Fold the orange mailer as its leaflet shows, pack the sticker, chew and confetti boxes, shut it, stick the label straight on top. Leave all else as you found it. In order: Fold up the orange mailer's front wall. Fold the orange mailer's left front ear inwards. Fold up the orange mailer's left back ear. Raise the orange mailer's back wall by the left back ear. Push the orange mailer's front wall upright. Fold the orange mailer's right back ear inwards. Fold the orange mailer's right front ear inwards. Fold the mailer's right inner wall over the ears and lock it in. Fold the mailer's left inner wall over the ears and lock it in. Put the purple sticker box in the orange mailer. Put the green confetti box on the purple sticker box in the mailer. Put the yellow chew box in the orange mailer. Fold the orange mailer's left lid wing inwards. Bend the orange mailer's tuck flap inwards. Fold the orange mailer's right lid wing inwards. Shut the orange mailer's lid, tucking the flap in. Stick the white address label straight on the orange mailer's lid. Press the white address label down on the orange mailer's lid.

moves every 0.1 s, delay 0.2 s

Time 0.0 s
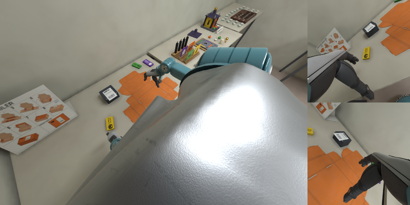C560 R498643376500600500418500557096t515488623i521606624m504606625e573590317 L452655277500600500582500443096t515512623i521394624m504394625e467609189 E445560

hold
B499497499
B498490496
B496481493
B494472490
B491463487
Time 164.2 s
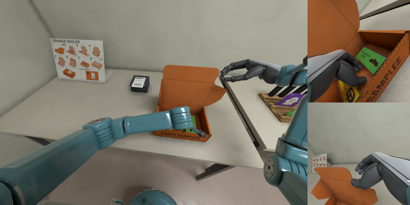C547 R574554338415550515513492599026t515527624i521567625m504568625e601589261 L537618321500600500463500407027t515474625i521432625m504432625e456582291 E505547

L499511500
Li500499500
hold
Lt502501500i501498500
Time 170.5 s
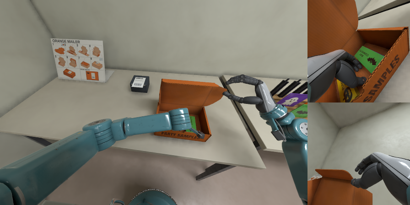C547 R574561327420525555507413550026t515527625i521567626m504568626e609597224 L538620321501600500463500407028t514475624i521432625m504431625e456583291 E505547

R530508514481495498500t500499500i500501500
R528511516480495498500m500501500 Lt501498500
R525516518478495498500e520466521 Li501500500m500499500
R518523520476494498500e513471527
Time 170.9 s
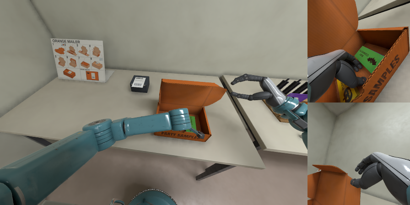C547 R585564331418540540500429570028t515526625i521568626m504568626e621584229 L538620321501600500463500407028t514475624i521432625m504432625e456583291 E505547

R510529522475494497500e504479535 Lt501499500i500499500
R499536525475494497500e495488540 Lt501498500
R490541526475494497500 Lt501497500i500501500m500501500
R485544527475494497500 Lt502495500i500502500
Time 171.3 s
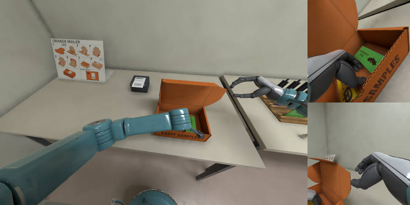C547 R593574338416552516491458590029t515525625i521569626m504569626e627573241 L538620321501600500463500407028t514475623i521432625m504431625e456583291 E505547

R484542526477494497500 Lt502494500
R489527517486496497500
R496510507495499498500 Lt502496500
R501502501 Lt501498500i500499500
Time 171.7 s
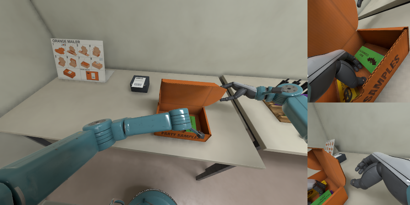C547 R588592348418556488480493598029t515525625i521569626m504569626e618571261 L538620321501600500463500407027t514474624i521433625m504432625e456583291 E505547

Lt501499500m500499500
Lt501500500
Li500498501m500499501
R492506502500499500500
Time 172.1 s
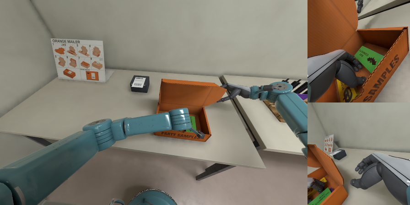C547 R587594349419557484479497598029t515525625i521569626m504569626e616570264 L538620321501600499463500407026t514474624i521434624m504432624e456583291 E505547

R476514502500496500500 Lt501499501i500498501
R470517500500496500500
R478513495500497500500 Lt501500500
R487507489 Lt501500500
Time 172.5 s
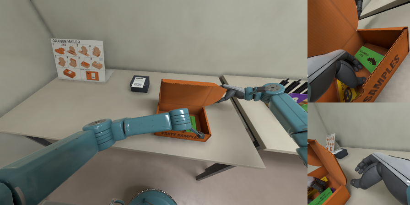C547 R580598349420557482476497597029t515525625i521569626m504569626e615572265 L538620321501600500463500407026t514474624i521434625m504432625e456583291 E505547

R490504484t500499500 Li500497500
R490502482500505501500t501498500 Lt501500501
R489498483499512501500e521501464
R487492486499516501500t503503501i500493500m500494500
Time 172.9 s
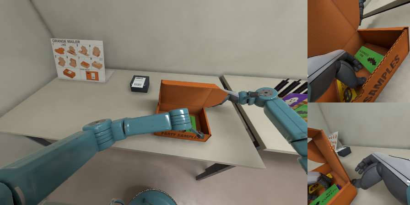C547 R574600344420558482475497597026t512528624i521569626m504569626e616575260 L537620321501600500463500407027t514475623i521434625m504433625e455583291 E505547

R486485489500517501500t504500501
R486480493500516502500t506497501i500493500m500494500
R486478498499513504500i500493499m500494499
R486478502498511505500i500497499m500494499 Li500499501
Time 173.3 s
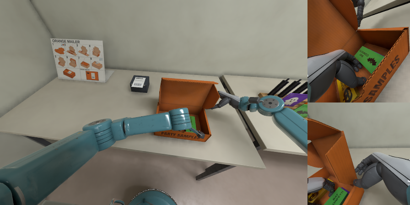C547 R570596339418558500498497600020t507529624i521564626m504564626e624574246 L537620321500600500463500407028t514475624i521432625m504432625e455583291 E505547

R486479504499509504500t509510499i500493498m500498499 Lt502500500
R487481504499506503500t510523496i499489497m500496498 Lm500497501
R490487505t509529493i499483494m500492496
R493494505t505521494i499484494m500492496
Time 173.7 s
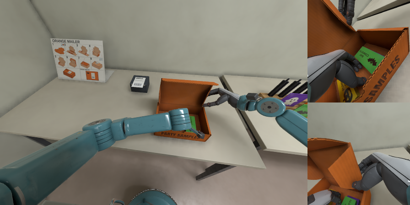C547 R564589340417554511513499599022t510525624i521562626m504562626e628569242 L537620321501600500463501407029t513475624i521432625m504432625e455583291 E505547

Rt503515495i499485494m501492497
Rt502512496i500488495m501494498
Rt502512495i500488495
Rt501507498i500494498m500498499
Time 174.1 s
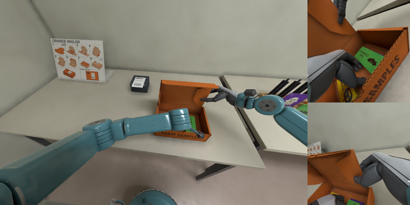C547 R562587340416554511514500599001t512538622i520554624m504556623e628568244 L537620321501600500463501407029t513476624i521432625m504431625e455583291 E505547

R499497501t500501500i499501500m499501500
Rt501500500i499502500m499502500
Rt501499500i500502500m500502500
Rt502498500i500502500m500502500
